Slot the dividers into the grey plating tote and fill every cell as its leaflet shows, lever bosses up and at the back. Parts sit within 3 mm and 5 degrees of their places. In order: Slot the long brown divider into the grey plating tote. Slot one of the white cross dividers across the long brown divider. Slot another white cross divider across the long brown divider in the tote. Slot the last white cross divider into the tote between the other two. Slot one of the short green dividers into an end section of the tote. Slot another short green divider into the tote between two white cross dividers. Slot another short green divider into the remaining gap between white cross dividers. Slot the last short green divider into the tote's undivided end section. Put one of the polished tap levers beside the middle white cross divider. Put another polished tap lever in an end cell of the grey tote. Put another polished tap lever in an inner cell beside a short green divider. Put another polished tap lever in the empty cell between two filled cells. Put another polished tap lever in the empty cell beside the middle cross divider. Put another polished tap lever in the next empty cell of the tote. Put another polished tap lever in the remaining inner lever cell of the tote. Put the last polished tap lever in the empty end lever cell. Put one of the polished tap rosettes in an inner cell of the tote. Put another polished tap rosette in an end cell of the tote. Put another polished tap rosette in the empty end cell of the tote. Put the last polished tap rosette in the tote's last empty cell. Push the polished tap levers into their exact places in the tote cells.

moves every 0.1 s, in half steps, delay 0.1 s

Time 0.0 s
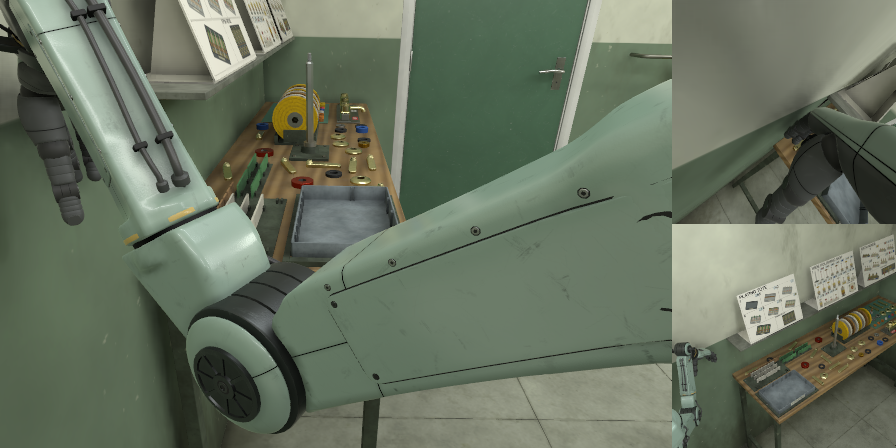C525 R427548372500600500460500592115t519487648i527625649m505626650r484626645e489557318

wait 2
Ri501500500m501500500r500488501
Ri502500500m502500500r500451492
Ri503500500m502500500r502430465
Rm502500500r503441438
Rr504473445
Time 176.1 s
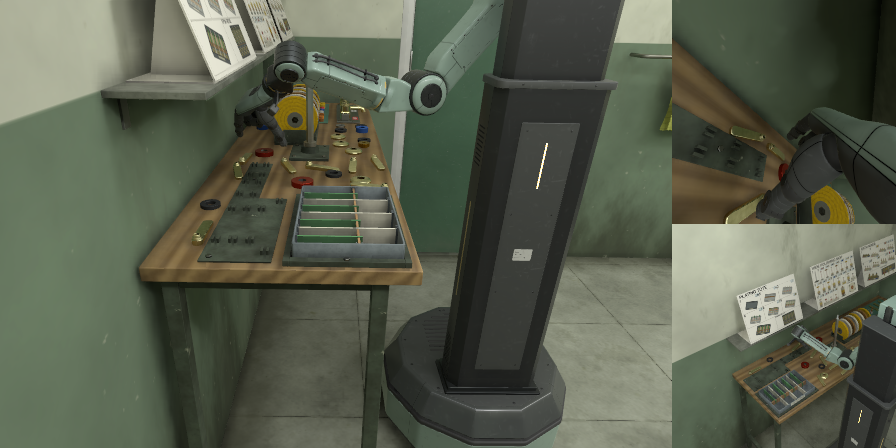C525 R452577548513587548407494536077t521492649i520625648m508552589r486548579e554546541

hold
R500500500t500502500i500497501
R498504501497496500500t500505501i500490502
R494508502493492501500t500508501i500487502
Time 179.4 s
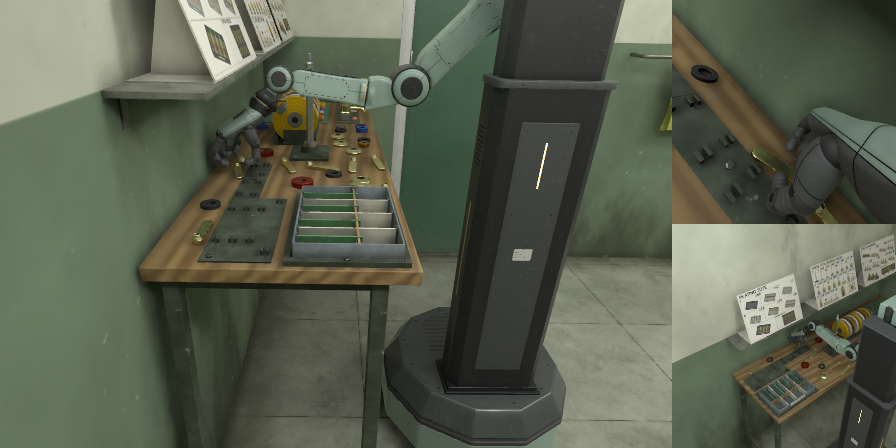C525 R434600548497600499404497473021t522528629i522584630m508553590r486548580e549545562

R500514500i500495500
R502510499i500495500
R503506500t500501500i500495500
Rt500502500i501495500
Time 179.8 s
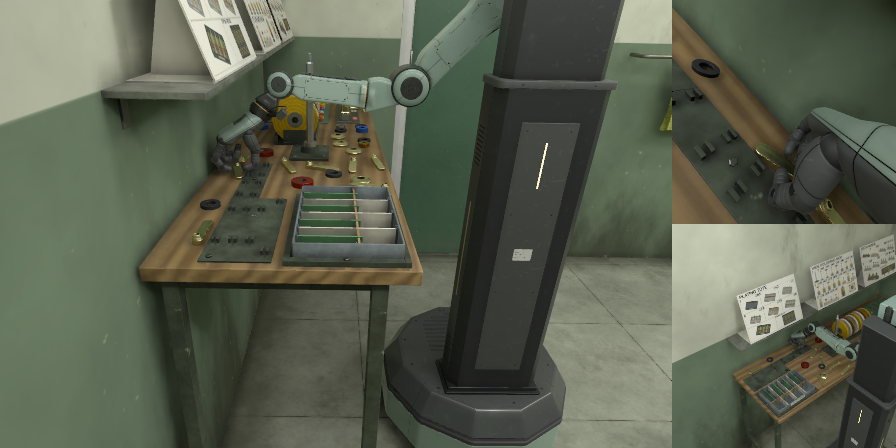C525 R434603548497600499404497473014t522532629i523578630m508553590r486548580e549545562

Rt500503500i500495500
R500500500t500504500i500495500
Rt500504500i500495500
Rt500504500i500498500
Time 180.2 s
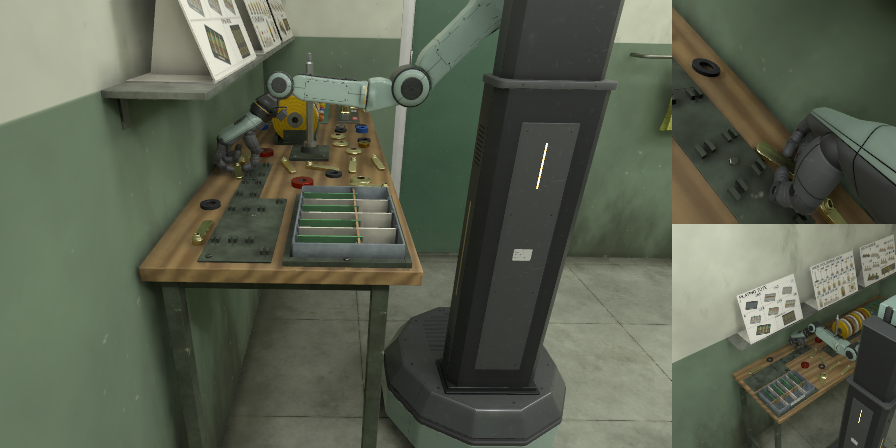C525 R434603548497600499404497473008t522536629i524573631m508553590r486548580e550545562

Rt500499499
Rt500503497i501495497m500500498r500500499
Rt501508496i502490495m500499496r500500496
Rt501511495i502488493
Ri502488494m500500496r500500496
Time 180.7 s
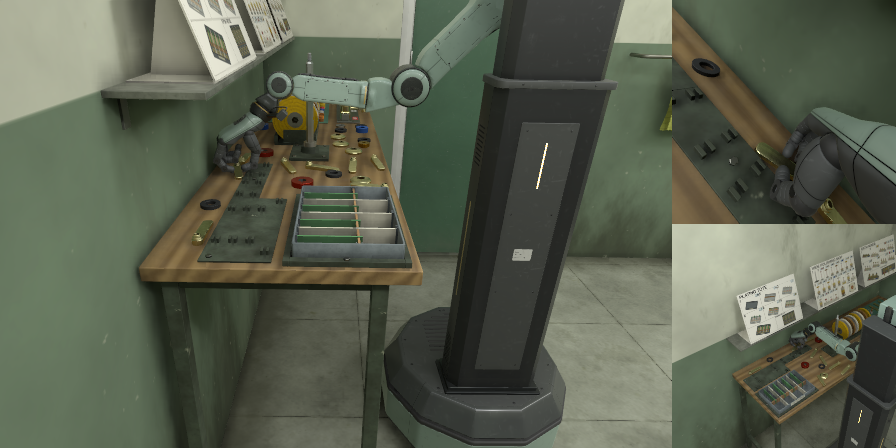C525 R434603548497600499404497473006t522537628i524572631m508553588r486548578e549545562

Rt501513495i502487494m500500496r500500497
Rm500500496r500500497
R502498499m500500496r500501497
R503482495501500502500t501513494m500500496r500501497
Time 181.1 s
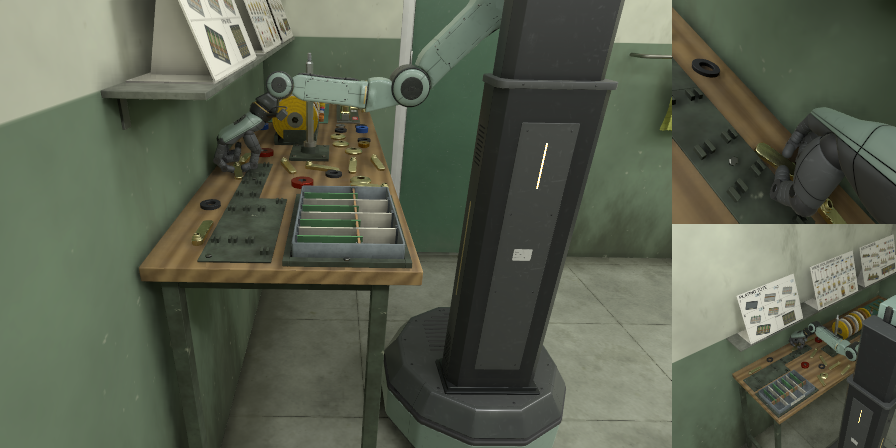C525 R434603548497600499404497473006t522537629i524572631m508552583r486548573e549545562

R508464488503498503500
R520450468506492508500i503487493m500500497r500501497
R533450446512486511500
R549452422516478513500m500501498r500501498
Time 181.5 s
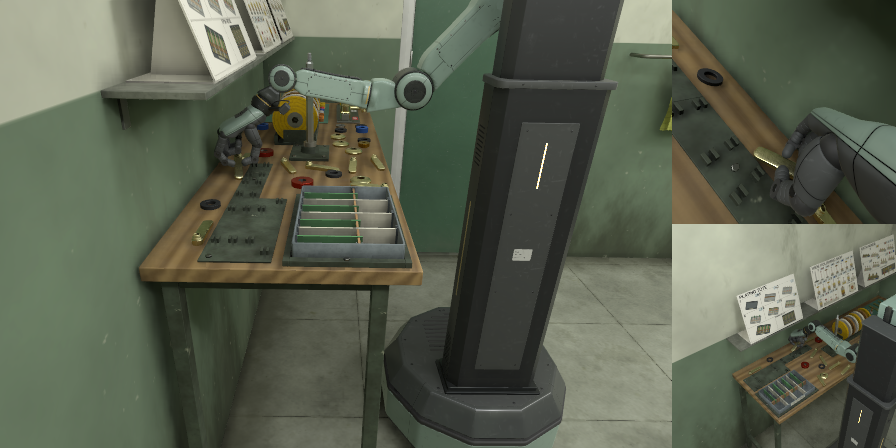C525 R436596545494600501405495471006t523537629i524572631m508552579r486550570e553548560

R562454409517470511500
R568458404512458505500m500502498r500501499
R571468407505448496500
R568474419498442486500
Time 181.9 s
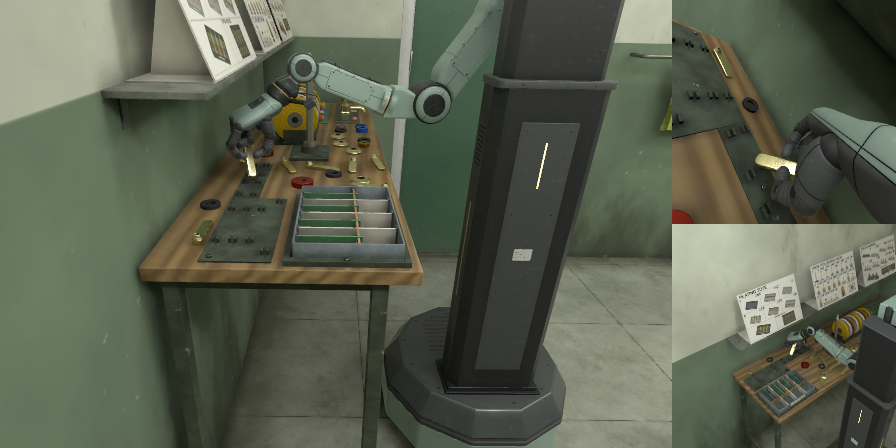C525 R448586527484598510414491449006t521536630i526571631m508554576r486551568e562554554

R566480429495438481500
R564486430492438478500
R569494427492440478500
R572498418493444482500t503514493
